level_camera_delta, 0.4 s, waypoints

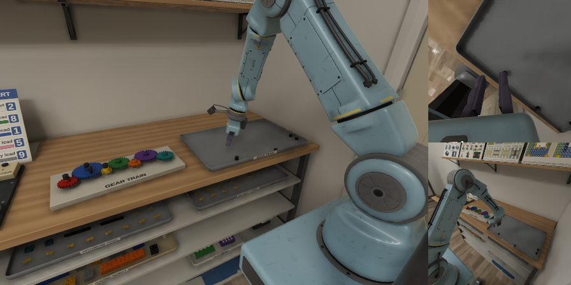R 61 362 741, -21 98 3, 13 0 99, 24. Camera 455, 1 45 89, 100 -1 0

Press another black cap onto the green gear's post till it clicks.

R541536513500502499500
